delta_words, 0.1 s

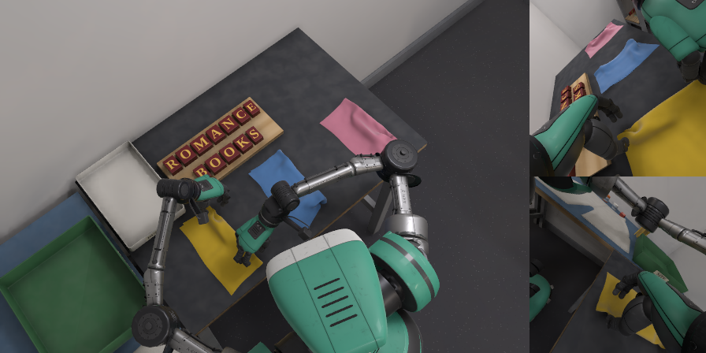R -83 1470 477, -8 99 -7, -77 -11 -63, 39, tips 15 20 124, 24 74 125, 6 74 125, -10 40 66, -21 39 59. L -200 1468 620, -8 99 -8, -78 -11 -62, 37, tips 15 -22 124, 24 -74 125, 6 -74 125, -10 -40 65, -21 -39 59. Base. Camera 1520, -3 90 44, 100 4 0

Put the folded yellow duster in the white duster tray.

R left 5 down 12 near 4 tipaway 2 tipright 2 open 1t500499500i501501500m500500500r500500501l499500501 L left 2 down 14 near 7 tipaway 2 ccw 1 tipright 2 open 2t499503501i500501500m500500501r500500501l500500501 B500500500
